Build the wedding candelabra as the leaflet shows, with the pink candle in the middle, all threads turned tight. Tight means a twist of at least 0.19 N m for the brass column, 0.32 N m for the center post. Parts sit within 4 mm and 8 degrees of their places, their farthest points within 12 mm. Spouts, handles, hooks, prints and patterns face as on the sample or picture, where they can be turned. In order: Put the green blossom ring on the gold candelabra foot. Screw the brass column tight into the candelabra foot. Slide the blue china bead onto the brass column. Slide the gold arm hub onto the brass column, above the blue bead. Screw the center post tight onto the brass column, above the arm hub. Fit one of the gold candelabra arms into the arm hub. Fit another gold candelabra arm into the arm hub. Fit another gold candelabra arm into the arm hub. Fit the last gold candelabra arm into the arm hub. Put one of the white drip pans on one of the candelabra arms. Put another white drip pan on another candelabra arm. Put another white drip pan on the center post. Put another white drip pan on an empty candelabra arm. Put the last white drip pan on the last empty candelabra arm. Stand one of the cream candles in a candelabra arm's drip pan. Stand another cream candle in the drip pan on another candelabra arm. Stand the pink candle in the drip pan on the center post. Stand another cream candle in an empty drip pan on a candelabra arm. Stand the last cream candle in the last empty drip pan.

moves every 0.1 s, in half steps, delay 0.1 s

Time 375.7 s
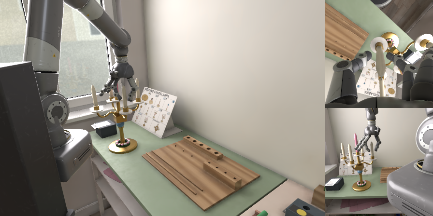C519 R446574518497600504408496539039t500468676i530623659m500530678r470624657e415459435

hold
R500496500i500503497r500502498
R500482500
R500464500
R499444498r500503497
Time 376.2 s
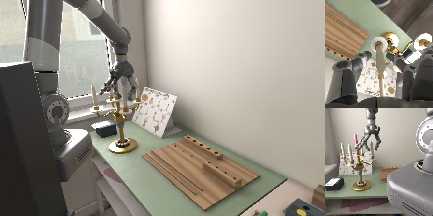C519 R446572518497600504408496539039t500468676i530622659m500530678r470623659e415459434

R497430500
R498424501
R500424497t500496500m500504500
R496430474t500490500m500510500
R491440447t500490500
